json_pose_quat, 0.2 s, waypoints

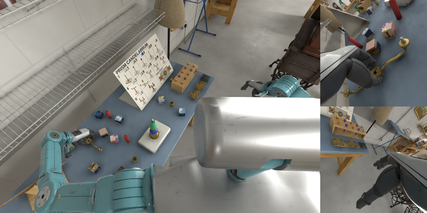R 479 -316 201, 0 0 -100, 100 0 0, 96, tips 15 -12 123, 21 106 124, 4 106 125. L 404 555 16, 0 0 -100, -75 66 0, 23, tips 15 -27 124, 24 -65 125, 6 -65 125. Base. Camera 15 162 875, 56 -3 -83, -9 -100 -3
{"right": {"position": [0.479, -0.316, 0.201], "rotation": [0.000, 0.707, 0.708, 0.000], "gripper": 0.096, "thumb": [0.015, -0.012, 0.123], "index": [0.021, 0.106, 0.124], "middle": [0.004, 0.106, 0.125]}, "left": {"position": [0.404, 0.555, 0.016], "rotation": [0.001, -0.412, 0.911, 0.000], "gripper": 0.023, "thumb": [0.015, -0.027, 0.124], "index": [0.024, -0.065, 0.125], "middle": [0.006, -0.065, 0.125]}, "base": [0.000, 0.000, 0.000]}

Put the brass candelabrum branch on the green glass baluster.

{"left": {"rotation": [0.001, -0.412, 0.911, -0.001], "gripper": 0.007, "thumb": [0.017, -0.052, 0.115], "index": [0.022, -0.053, 0.121], "middle": [0.006, -0.052, 0.120]}}
